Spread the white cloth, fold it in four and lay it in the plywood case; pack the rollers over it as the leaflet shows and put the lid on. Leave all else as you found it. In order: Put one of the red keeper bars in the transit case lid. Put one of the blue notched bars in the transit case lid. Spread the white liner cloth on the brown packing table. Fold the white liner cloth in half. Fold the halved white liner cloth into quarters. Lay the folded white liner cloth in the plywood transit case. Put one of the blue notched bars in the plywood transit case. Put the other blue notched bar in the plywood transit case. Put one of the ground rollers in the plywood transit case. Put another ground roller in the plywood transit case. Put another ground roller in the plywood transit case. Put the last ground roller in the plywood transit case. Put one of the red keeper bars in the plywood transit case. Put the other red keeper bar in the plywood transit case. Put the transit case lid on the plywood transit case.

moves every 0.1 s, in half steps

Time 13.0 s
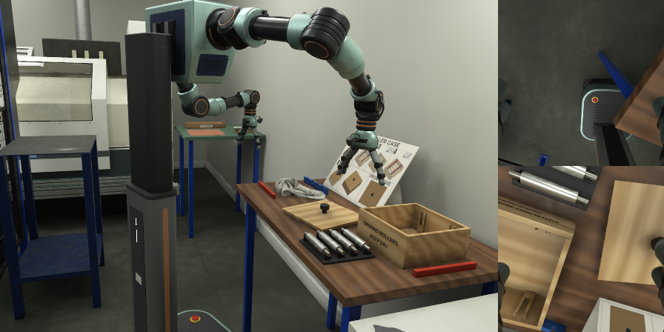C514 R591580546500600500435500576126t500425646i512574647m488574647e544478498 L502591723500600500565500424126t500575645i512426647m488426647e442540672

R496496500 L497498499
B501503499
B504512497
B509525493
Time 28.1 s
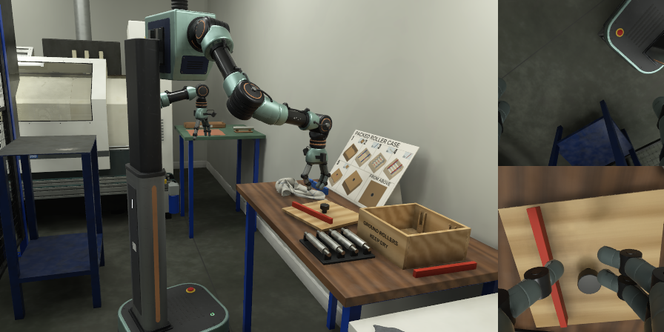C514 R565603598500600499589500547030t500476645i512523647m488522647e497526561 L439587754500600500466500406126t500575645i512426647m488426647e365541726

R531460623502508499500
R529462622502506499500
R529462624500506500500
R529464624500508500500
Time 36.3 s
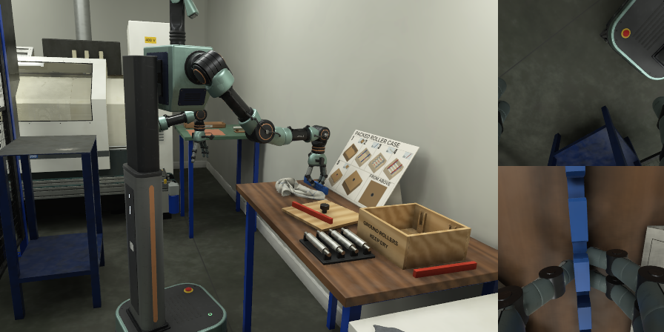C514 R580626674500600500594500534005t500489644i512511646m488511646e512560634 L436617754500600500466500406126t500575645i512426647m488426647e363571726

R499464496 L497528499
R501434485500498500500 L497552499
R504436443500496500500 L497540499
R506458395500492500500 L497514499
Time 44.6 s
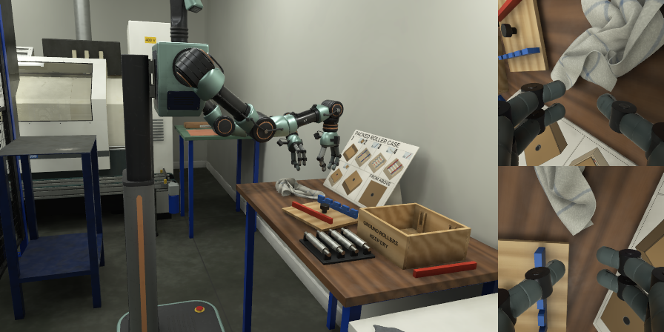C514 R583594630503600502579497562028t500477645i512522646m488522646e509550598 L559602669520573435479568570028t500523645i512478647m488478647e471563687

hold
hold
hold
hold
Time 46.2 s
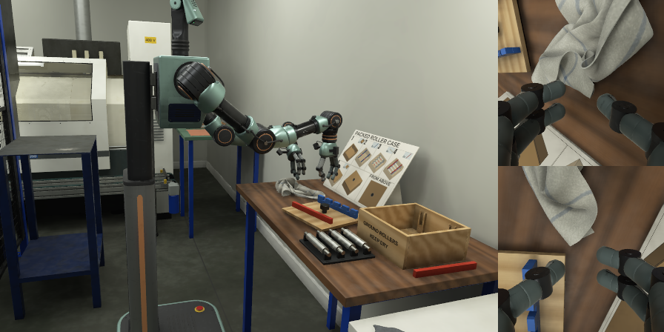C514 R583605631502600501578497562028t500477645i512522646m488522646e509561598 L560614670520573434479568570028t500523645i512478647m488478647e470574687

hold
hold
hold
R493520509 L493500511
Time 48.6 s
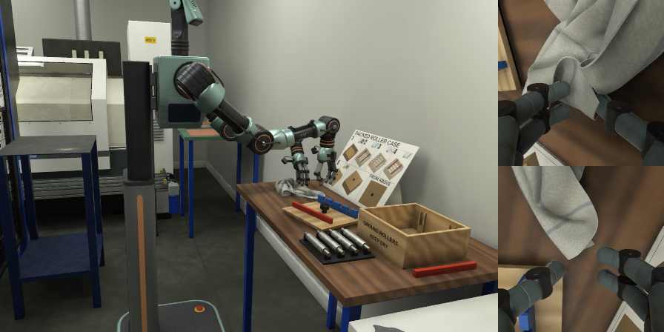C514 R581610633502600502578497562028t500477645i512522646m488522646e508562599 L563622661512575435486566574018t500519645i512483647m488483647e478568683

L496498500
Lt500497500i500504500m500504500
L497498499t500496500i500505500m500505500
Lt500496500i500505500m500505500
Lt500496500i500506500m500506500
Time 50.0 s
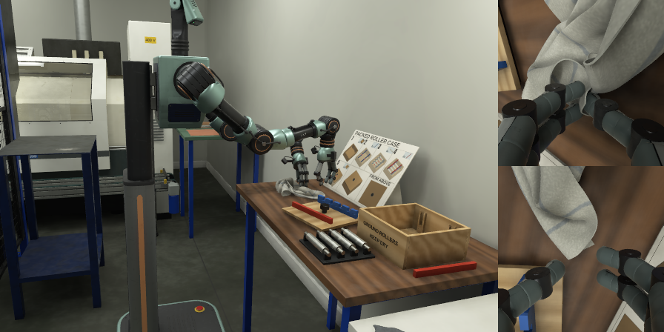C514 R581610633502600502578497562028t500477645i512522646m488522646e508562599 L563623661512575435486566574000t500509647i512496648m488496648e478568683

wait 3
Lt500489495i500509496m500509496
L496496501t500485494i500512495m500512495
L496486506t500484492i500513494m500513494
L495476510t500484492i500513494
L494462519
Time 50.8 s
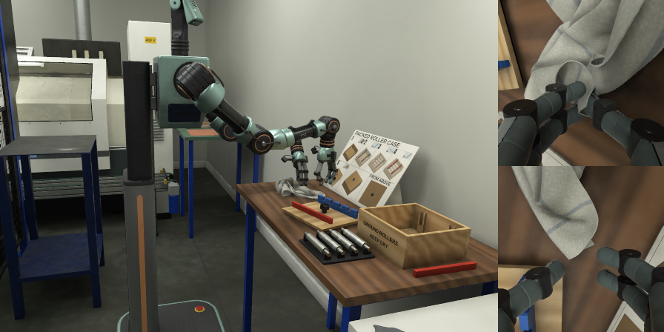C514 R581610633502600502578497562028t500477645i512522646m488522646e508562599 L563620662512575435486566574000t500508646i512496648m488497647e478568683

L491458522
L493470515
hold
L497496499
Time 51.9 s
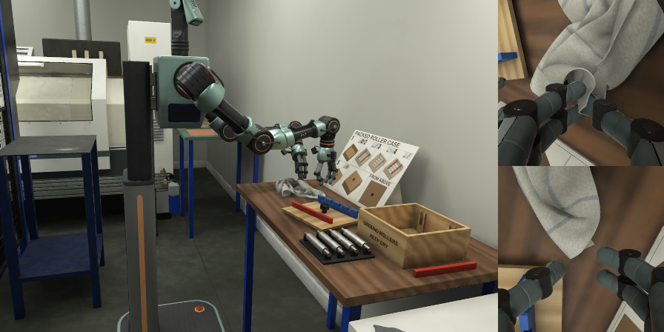C514 R582610633502600502578497562028t500477645i512522646m488522646e508562599 L563613667513578438475563574000t500508646i512496648m488497647e477569685

L496472536512456532500
L496472536510452533500
L498474535510450533500
L498478535511450530500
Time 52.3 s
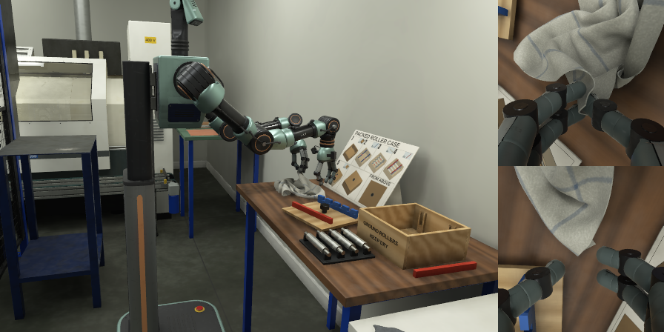C514 R581610633502600502578497562028t500477645i512522646m488522646e508562599 L562608675513585449438547562000t500507646i512496648m488498647e477568686

R497498499 L498478535511450528500
L497480533510450526500
L498484535511450528500
L500488534510448526500
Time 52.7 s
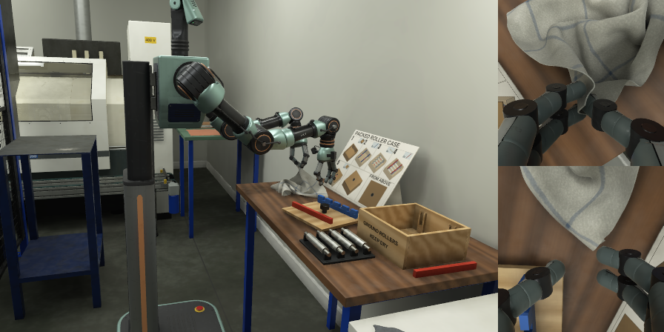C514 R581610633502600502578497562028t500477645i512522646m488522646e508562599 L562605683512591461411528537000t500507646i512496648m488498647e479567686

L500488534510446526500
L500488534511448524500
L502490533510448522500
L501492532511448519500
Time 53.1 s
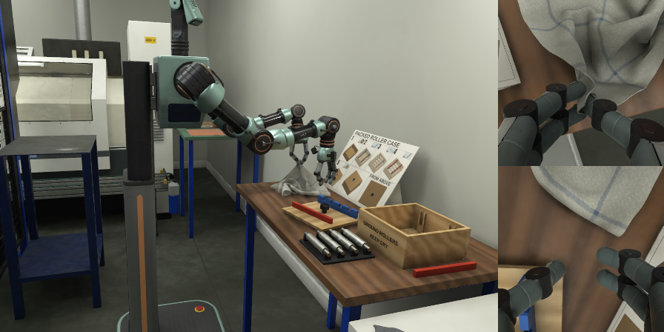C514 R581610633502600502578497562028t500477645i512522646m488522646e508562599 L563604691509596472400510501000t500507646i512496648m488499647e481564688

L499494520506468511500
L498496505503490503500
hold
L497496497500500500500
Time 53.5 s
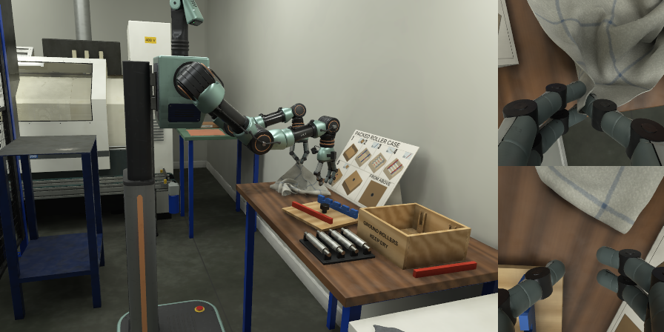C514 R581610633502600502578497562028t500477645i512522646m488522646e508562599 L563603693509597475401507491000t500507646i512496648m488499647e482563688

hold
hold
hold
R499500513502490499500t500499500i500501500m500501500 L481494507495496498500
R500502530503480501500 L466490513492492495500
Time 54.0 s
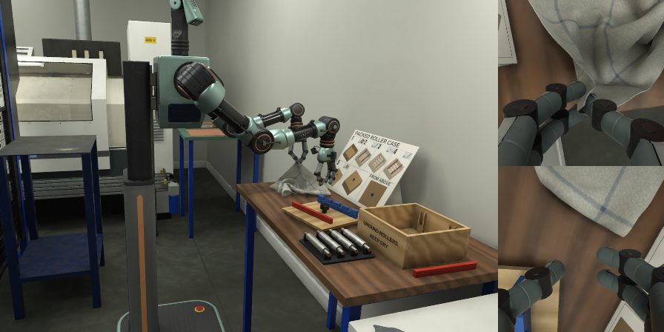C514 R582611635502600503575496565029t500477645i512522646m488522646e508561599 L561603693510596473401508489000t500507646i512496648m488499647e481564689

R500502539504476500500 L458488518489490493500
R500502539504476500500 L456488519487490494500
R501502536504478500500 L457488516487492494500
R502500533504480500500 L462488512489492493500
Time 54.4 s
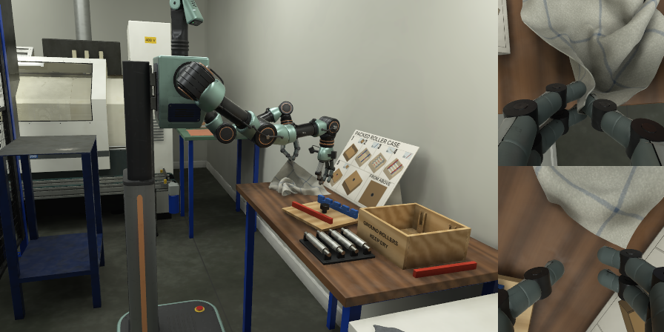C514 R582612643501600506564495577030t500476645i512523646m488523646e511556602 L553600697517593466402511482000t500507646i512496648m488499647e472572694

R499500520504486500500 L477492507492496496500
R498498505502494499500 L490496502
hold
hold
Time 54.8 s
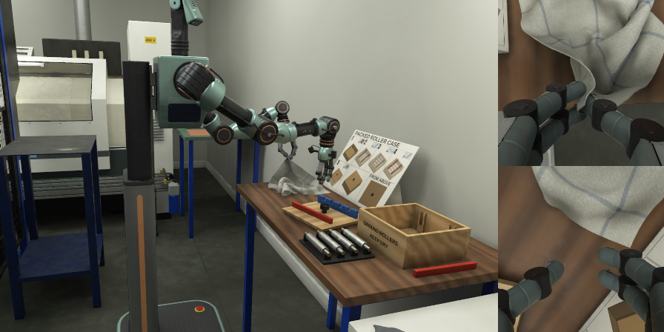C514 R582612645500600507560494580030t500476645i512523646m488523646e512554603 L551600698518591464403512480000t500507646i512496648m488499647e468574696

hold
hold
R497498497
hold
R497498497
R497498497
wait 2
L499498498
L502498493 B501500503
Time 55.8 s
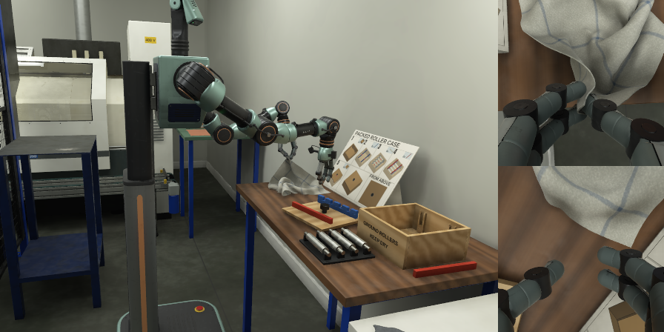C514 R582612645500600507560494580030t500476645i512523646m488523646e512554603 L551600698518592464403512480000t500507646i512496648m488499647e469574696

L503498486500502500500 B502499507
L503498480500504500500 B503499511
L505498474500506500500 B504498513
L508496469500506500500 B505498516
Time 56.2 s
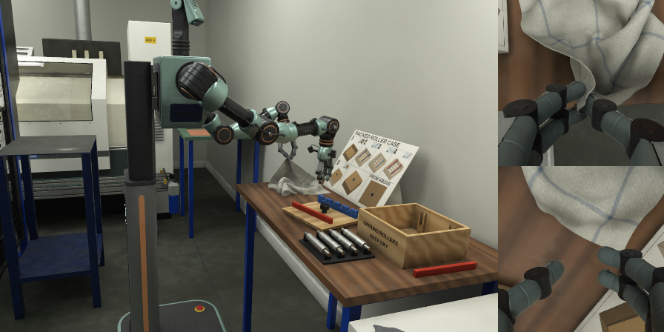C514 R583612650500600507558494581030t500476645i512523646m488523646e513554605 L551600697518592464403511480000t500507646i512496648m488499647e469573694

L508496465500508500500 B505498519
L509498460500508500500 B506498521
L509498460500508500500 B506498522
L509498460500508500500 B507498522
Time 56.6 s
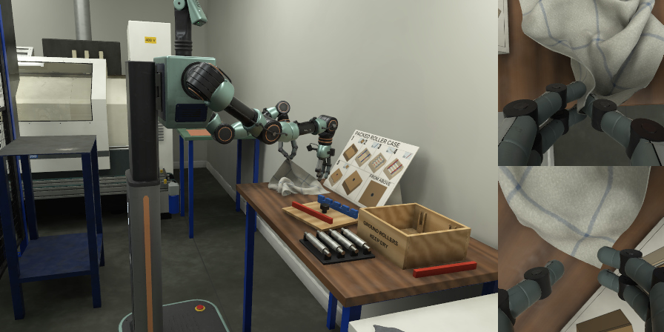C514 R583612657500600507554494584030t500476645i512523646m488523646e516554611 L551600697518591464403511480000t500507646i512496648m488499647e470572691

L510498458500510500500 B507498522
L509498460500510500500 B506497522
L509498460500508500500 B506497522
L507498463500508500500 B506498520
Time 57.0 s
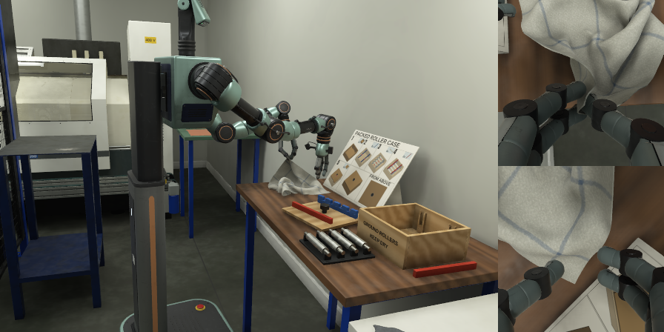C514 R583612669499600507547494588030t500476645i512523646m488523646e519554617 L551600697518592464403511480000t500507646i512496648m488499647e471571688

L507498467500506500500 B505499517
L505498474500506500500 B504499515
L503496480 B503499512
L503496484501504497500 B502499508
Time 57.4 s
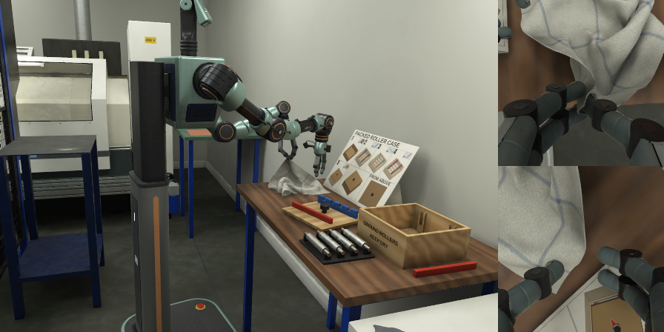C514 R582612676499600507543494590030t500476645i512523646m488523646e521554621 L551600698518591464403511480000t500507646i512496648m488499647e471570687

B501499505
L498498494
hold
hold
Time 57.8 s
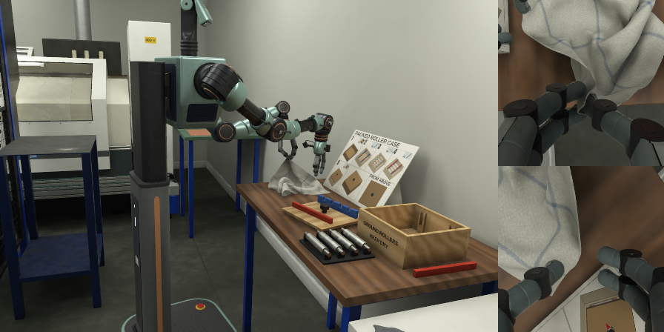C514 R582612677499600507542494590030t500476645i512523646m488523646e521554622 L551600697519592464403512480000t500507646i512496648m488499647e471571686

hold
R511504466497496499500
R526508433497492497500
R534512415495490498500
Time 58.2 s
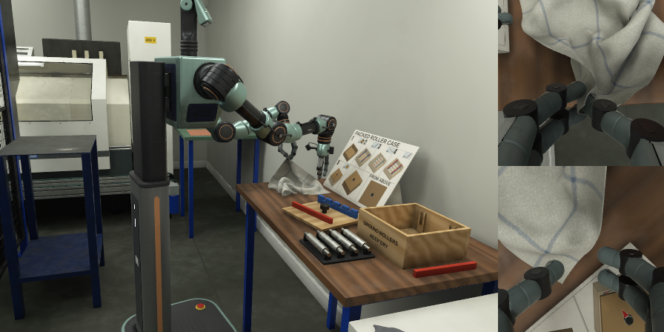C514 R586613669500600505539495592030t500476645i512523646m488523646e522558618 L551600698519591464403512480000t500507646i512496648m488499647e471571686

R534512419495490498500
R521508447
R506502481
R497496499499500498500
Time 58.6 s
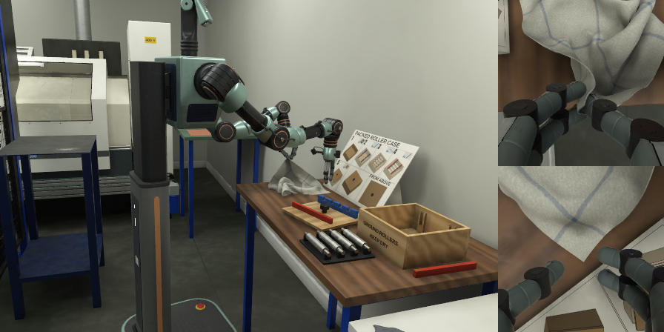C514 R590615660501600503536497593030t500476645i512523646m488523646e523561613 L551600697519592464403512480000t500507646i512496648m488499647e471571686

hold
hold
hold
hold
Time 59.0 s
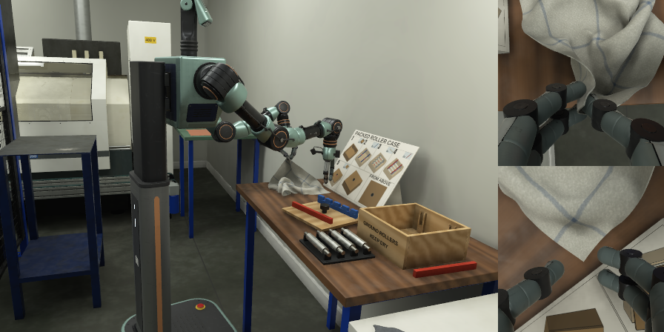C514 R590615660501600503536497593030t500476645i512523646m488523646e523561613 L551600697519591464403512480000t500507646i512496648m488499647e471571686

R498498501
R497498503
R496498501
hold
hold
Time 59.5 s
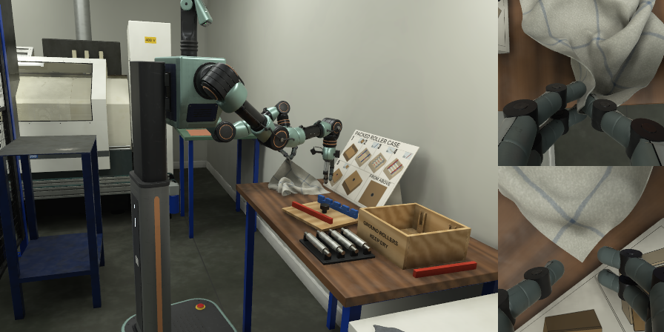C514 R590615660501600503536497593030t500476645i512523646m488523646e523561613 L551600697519591464403512480000t500507646i512496648m488499647e471571686

R496526500500494500500
R494552500500490500500
R494558500
R497546499
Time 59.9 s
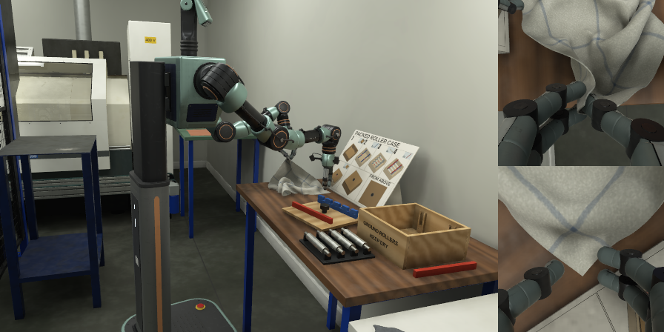C514 R589624660501600503531497595030t500476645i512523646m488523646e523561613 L551600697519591464403512480000t500507646i512496648m488499647e471571686

R497524499
R497506499
Rt500500501
hold
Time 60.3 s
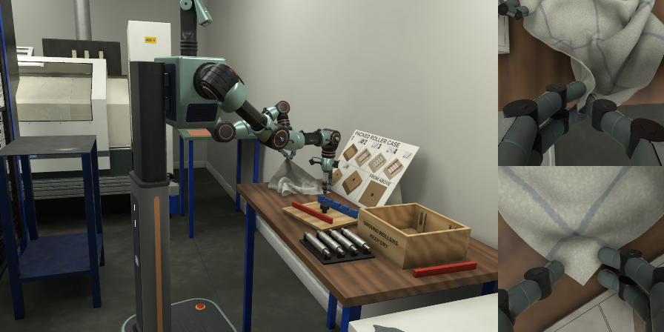C514 R589627660501600503531497595029t500476645i512523646m488523646e524561613 L551600697519591464403512480000t500507646i512496648m488499647e471571686

Rt500499501
Rt500503500i500496500m500496500
Rt500504500i500495500
Rt500504500m500496500
Rt500504500i500495500m500496500
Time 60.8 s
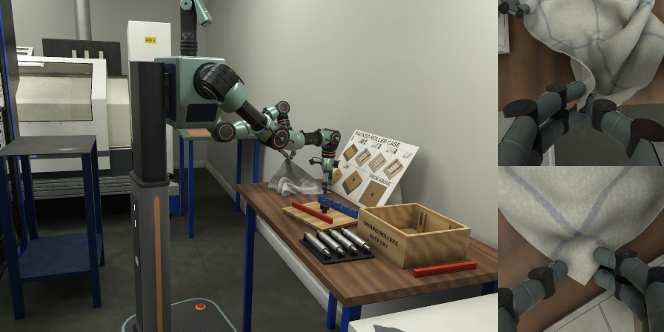C514 R589627660501600502531497595022t500480645i512518646m488519646e524560613 L551600697519591464403512480000t500507646i512496648m488499647e471570686

Rt500504500i500495500m500496500
Ri500495500m500496500
Rt500504500i500495500m500496500
Ri500495500m500496500
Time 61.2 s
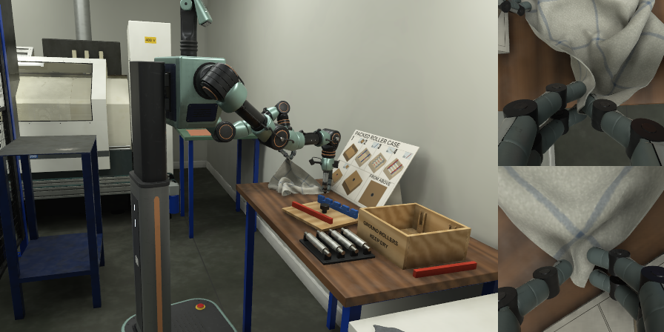C514 R589627661501600503531497595012t500484645i512513647m488514646e524561613 L551600697519591464403512480000t500507646i512496648m488499647e471570686

Rt500503501i500495500m500496500
Rt500503501i500495500m500496500
Rt500504500i500495500m500496500
Rt500504500i500495500m500495500
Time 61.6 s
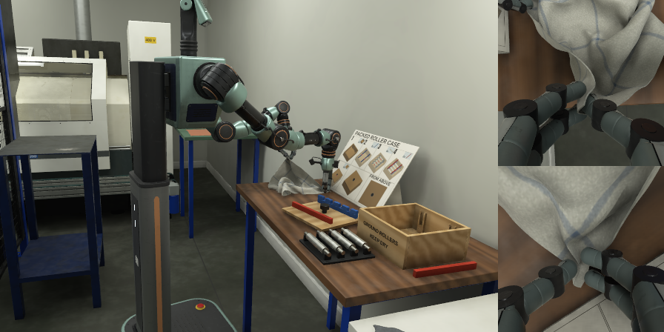C514 R589627661501600503531497595003t500489645i512507647m488510646e524561613 L551600697519591464403512480000t500507646i512496648m488499647e471570686

Rt500504500i500495500m500495500
Rt500504500i500495500m500495500
Rt500504500i500495500m500495500
Rt500504500m500495500
Rt500501499i500498499m500499499
Rt500505498i500494498m500496498
Rt500507497i500493497m500494497
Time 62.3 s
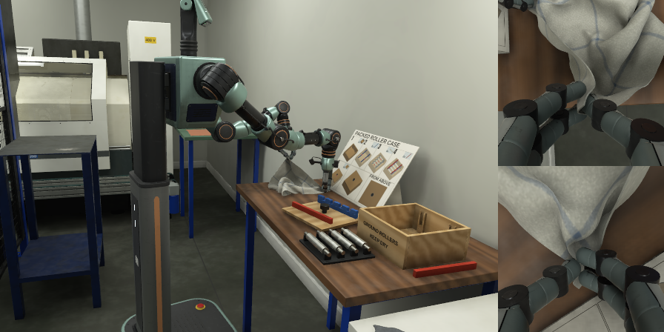C514 R589627661501600503531497595000t500491646i512503647m488504647e524561613 L551600697519591464403512480000t500507646i512496648m488499647e471570686

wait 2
Rt500510496i500491496m500492497
Rt500514493i500488494m500489495
R497494497
R497484497
R497466499
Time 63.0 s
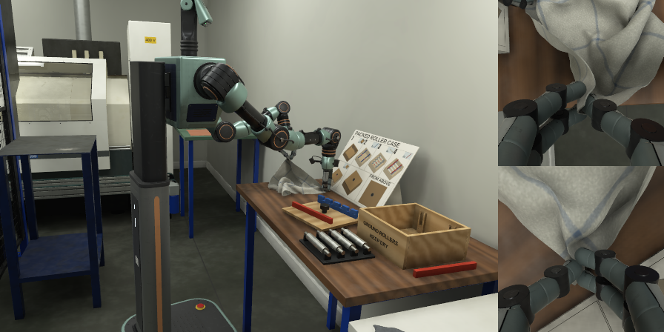C514 R589625661501600503532497595000t500492645i512503647m488503646e523561613 L551600697519591464403512480000t500507646i512496648m488499647e471571686

R497456499
R495468498
hold
R497498499
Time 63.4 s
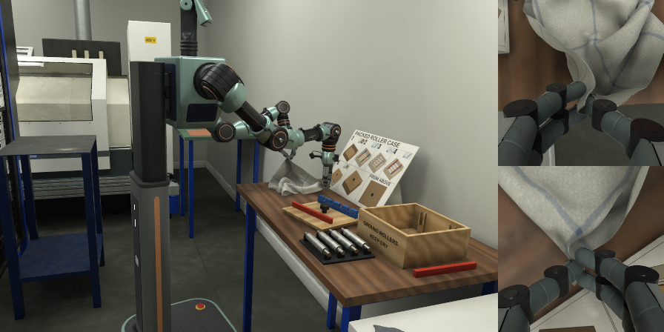C514 R589620660501600503532497595000t500492645i512503647m488503646e523562613 L551600697519591464403512480000t500507646i512496648m488499647e471571686

hold
hold
hold
hold
R499462503504512494500 L502476506500496496500
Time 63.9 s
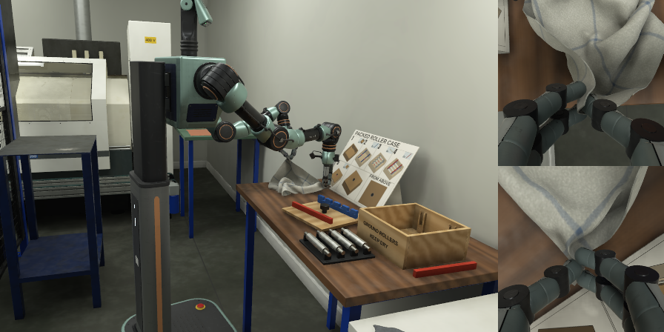C514 R589620661501600503531497595000t500492645i512503647m488503646e523561613 L551600697519591464403512480000t500507646i512496648m488499647e471571686

R500426506509524490500 L505454513502490489500
R499394509516534485500 L509434518503486484500
R499380509518540485500 L510426522502484482500
R502372510520542486500 L511420524503482480500
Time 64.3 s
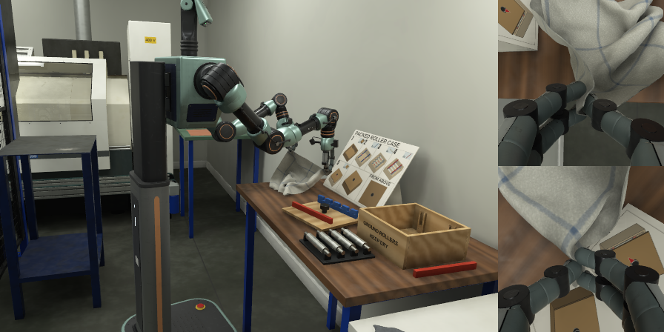C514 R590600663512599511551484584000t500492645i512503647m488502646e519565613 L553588701531589468407522472000t500507646i512496648m488499647e471570688

R502370512523542487500 L514420525503482480500
R503372514526542488500 L516418526506482481500
R506374515526542490500 L519414529509482484500
R507374519527544492500 L524406536517480487500
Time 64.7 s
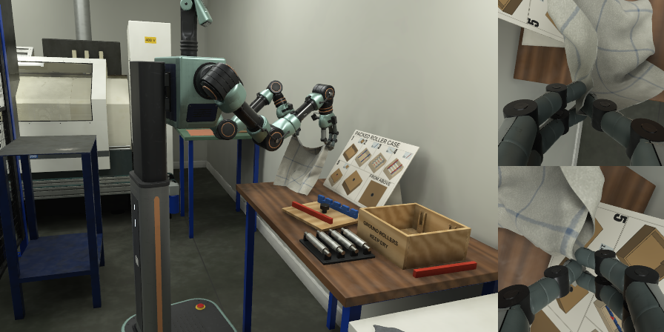C514 R591577665524594522570467564000t500492645i512503647m488502646e519561617 L557573706545586475414534462000t500507646i512497648m488499647e473567690

R508376522526544496500 L529398543525478493500
R510386526527542498500 L535394547532476499500
R511396528525538499500 L537400548536476504500
R509414524522532500500 L533414541531480503500
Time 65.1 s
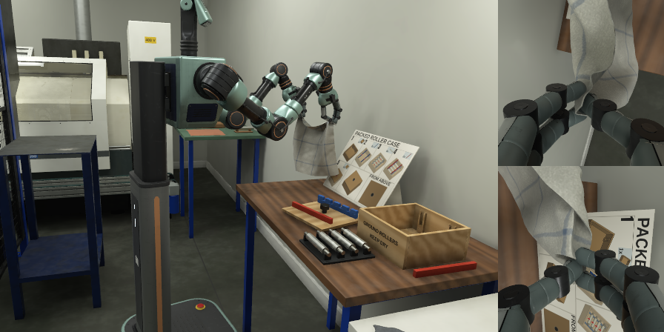C514 R594549672536588531585455528000t500493645i512503647m488501646e523551622 L565549718550587503423546456000t500507646i512497648m488499647e485553691

R504436518518524502500 L522434530524486502500
R501464508511514500500 L509462518515492501500
R499484503t500513494 L500484506506496500500
hold
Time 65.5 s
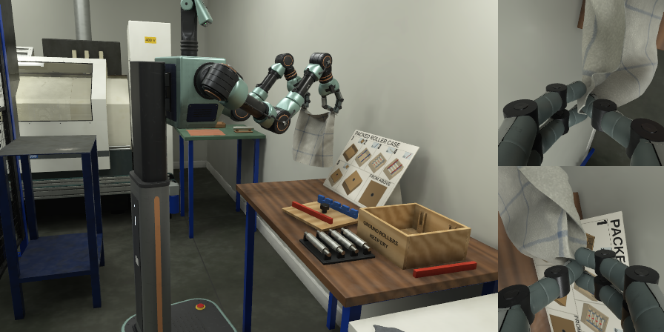C514 R595540674540585534588454513000t500493645i512503647m488501646e525547624 L568540723548586517425550456000t500507646i512497648m488500646e489546690

hold
hold
B500500499
B497502489
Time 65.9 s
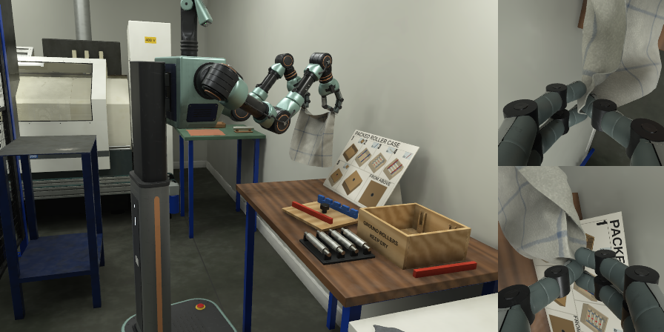C514 R595540674540585534588454514000t500493645i512503647m488501646e525547624 L568540723549586517426551456000t500507646i512497648m488500646e489546690

B492505472
B487508454
R492494495 B484510446
B484510446
